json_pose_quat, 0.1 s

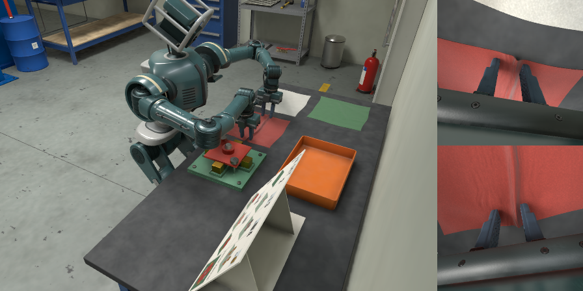R 333 65 15, 0 14 -99, 100 3 0, 32. L 329 279 15, 0 -13 -99, 100 3 0, 32. Base. Camera 868 -1001 819, -44 68 -58, 84 54 -1
{"right": {"position": [0.333, 0.065, 0.015], "rotation": [0.050, -0.696, -0.715, -0.050], "gripper": 0.032}, "left": {"position": [0.329, 0.279, 0.015], "rotation": [0.046, 0.694, 0.717, -0.044], "gripper": 0.032}, "base": [0.000, 0.000, 0.000]}

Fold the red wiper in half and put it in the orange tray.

{"right": {"position": [0.335, 0.065, 0.012], "gripper": 0.022}, "left": {"position": [0.330, 0.280, 0.012], "gripper": 0.022}}
